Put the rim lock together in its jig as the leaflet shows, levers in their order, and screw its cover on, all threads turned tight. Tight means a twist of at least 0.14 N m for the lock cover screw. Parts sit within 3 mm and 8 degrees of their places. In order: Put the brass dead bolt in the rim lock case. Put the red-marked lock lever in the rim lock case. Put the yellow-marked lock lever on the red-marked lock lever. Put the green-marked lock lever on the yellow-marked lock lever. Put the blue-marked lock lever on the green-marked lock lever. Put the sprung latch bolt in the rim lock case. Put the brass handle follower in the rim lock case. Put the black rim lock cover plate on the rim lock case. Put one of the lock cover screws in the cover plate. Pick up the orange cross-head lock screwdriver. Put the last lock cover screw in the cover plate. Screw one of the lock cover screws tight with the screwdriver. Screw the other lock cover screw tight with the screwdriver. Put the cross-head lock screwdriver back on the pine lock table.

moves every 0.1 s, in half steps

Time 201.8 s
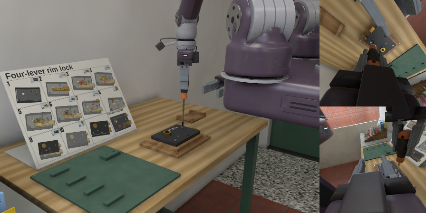C517 R543558496426511433432496574050e583484546 L524557509500600500497500400032e534454458

L499498496500386500500
L502498498500386502500
L502498498500386502500
L502498498500384502500
L501498494502384500500
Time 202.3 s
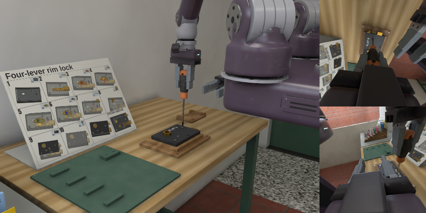C517 R543558496426511433432496574050e583484546 L524557509500600499586500449032e534454459

L501498494502386500500
L501498494502386500500
L502498500500384502500
L500498500500384500500
L501498496502386500500
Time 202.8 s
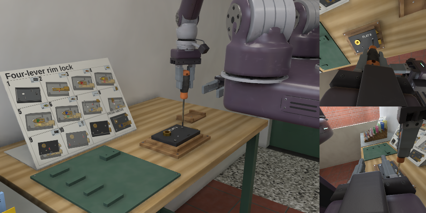C517 R543558496426511433432496574050e583484546 L524557509500600500587500550032e534454458

L501498496502386500500
L500496498500386500500
L500498500500384500500
L502498500500384502500
L503498496502386502500
